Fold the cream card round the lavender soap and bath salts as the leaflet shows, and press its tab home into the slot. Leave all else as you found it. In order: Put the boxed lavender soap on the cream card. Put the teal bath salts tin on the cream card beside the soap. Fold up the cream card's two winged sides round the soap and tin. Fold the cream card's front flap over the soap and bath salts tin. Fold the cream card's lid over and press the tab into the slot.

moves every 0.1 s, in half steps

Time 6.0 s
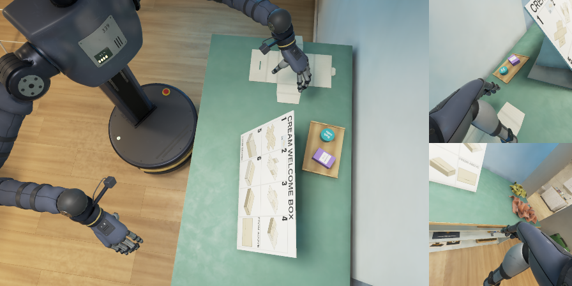C573 R417743255500600500570500429096t515488623i521606624m504606625r487607622l472604602e322703288 L554747386490599486422500562096t515512623i521394624m504394625r487393622l472396602e494725468

R501500501 L496500566501490501500 B507500477
R503500500 L495500562500490500500 B507500477
R503500500 L495500561500490500500 B507500478
L496500561500492500500 B507500478
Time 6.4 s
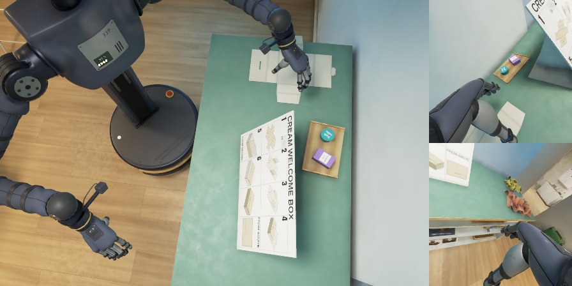C573 R410743252500600500565500424096t515488623i521606624m504606625r487607622l472604602e316703290 L554747386490598486421501562096t515512623i521394624m504394625r487393622l472396602e495722470

R502500501 L495500560502492501500 B507500478
R504500501500498500500 L495500559502492501500 B506500479
L496500556500492500500 B506500480
R504498501 L495500555500492500500 B506500482
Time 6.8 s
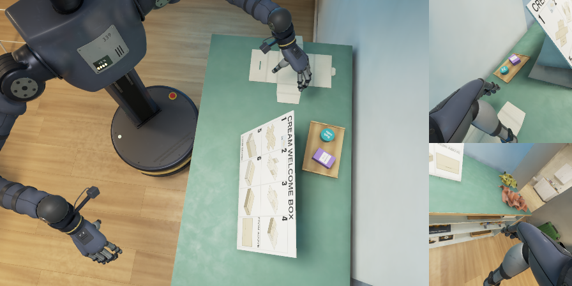C573 R403743249500600500561500421096t515488623i521606624m504606625r487607622l472604602e312704293 L554747386490598486421501562096t515512623i521394624m504394625r487393622l472396602e494721470

R504498501 L497500553500492500500 B505500483
R506500499 L497502550502492501500 B505500483
R504500501 L496500546502494501500 B505500484
R504500501500498500500 L496500544500494500500 B505500485
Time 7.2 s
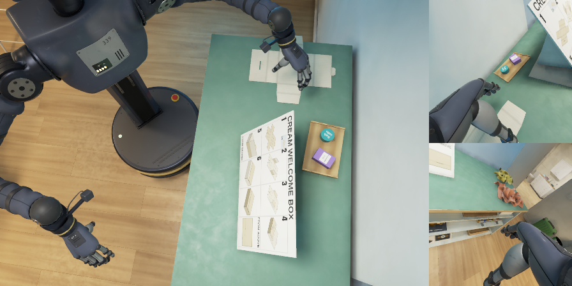C573 R398743247500600500557500418096t515488623i521606624m504606625r487607622l472604602e309705295 L554747387489598486421500561096t515512623i521394624m504394625r487393622l472396602e492722469

R504500501 L498500542500494500500 B504500487
R504500501 L497500539500494500500 B504500487
R504500501 L499500538502494501500 B503500488
R506500499 L498502532e484496518 B503500489
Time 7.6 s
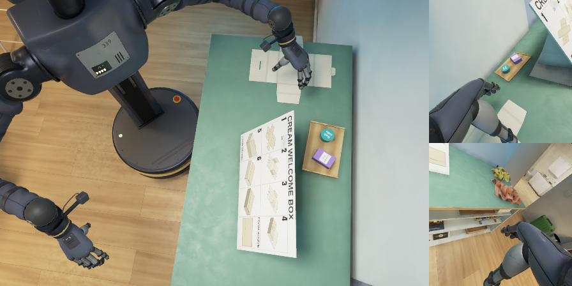C573 R394743246500600500555500416096t515488623i521606624m504606625r487607622l472604602e307706297 L554747388489598486421500561096t515512623i521394624m504394625r487393622l472396602e490723468

R506500499500498500500 L498500529500496500500 B503500491
R507500500 L499500528500496500500 B503500493
R507500500 L499500525500496500500 B502500494
R506500501 L498500522500496500500 B501500494
